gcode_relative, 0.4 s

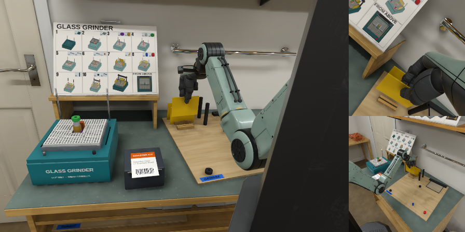R 529 453 161, 8 7 -99, 73 67 11, 0, tips 20 47 148, 30 64 150, 9 64 149, -13 49 72. Base. Camera -291 122 509, 81 38 -44, 44 -90 5

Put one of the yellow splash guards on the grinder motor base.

G91 G1 X-81.2 Y27.5 Z49.3 A0.1 B0.1 C-1.8 S0.2
M100 (ring) 0.0 0.3 -1.9
